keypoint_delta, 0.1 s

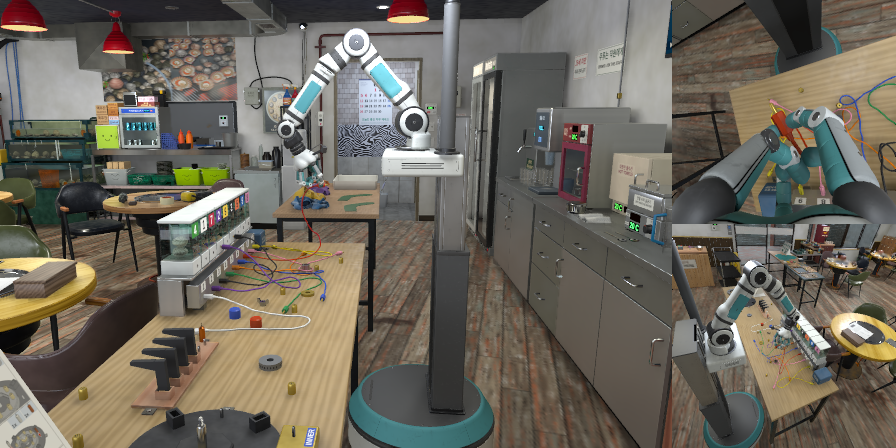R -67 272 2043, 49 86 13, -83 51 -21, 39, tips 0 28 100, 13 -1 144, 16 22 108, -16 22 108, -13 -2 144. Base. Camera 1418, 0 21 98, 100 1 0

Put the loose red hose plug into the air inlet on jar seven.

R486471497487502526500497513t500500500i485501491m500500501r500500500l516502491
